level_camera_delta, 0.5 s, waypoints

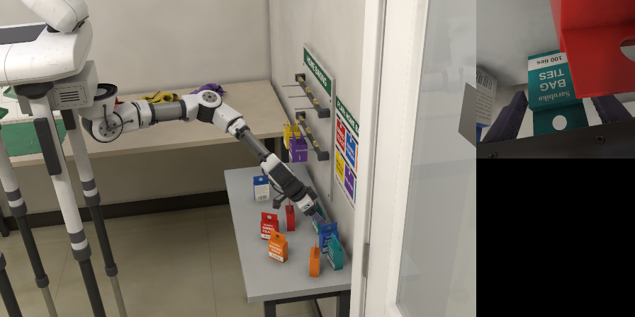R 204 1034 1433, 55 83 11, -19 0 98, 74. Base. Camera 1093, -3 48 87, 100 7 0

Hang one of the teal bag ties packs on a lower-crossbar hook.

R500490500500500500478
